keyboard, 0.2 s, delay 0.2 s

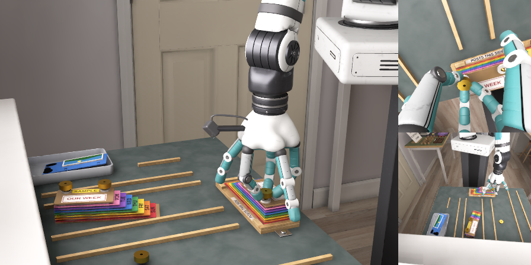R 118 434 896, 0 100 0, 79 0 61, 19, tips 0 -18 146, 90 -29 145, 10 14 146, -11 14 146, -99 -33 140. Base. Camera 1264, 0 34 94, 100 0 0

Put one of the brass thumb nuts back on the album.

> e22 x15 middle 1 0 0
